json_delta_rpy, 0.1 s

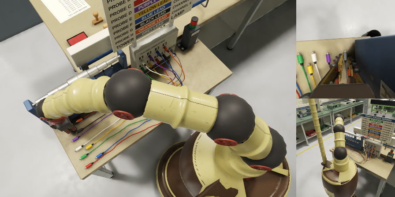R 571 480 27, 8 3 -100, 100 -3 7, 19. Camera 146 345 986, 32 -25 -92, -58 -81 2

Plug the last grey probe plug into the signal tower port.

{"arm": {"position": {"x": 0.3, "y": 0.1, "z": -1.6}}}
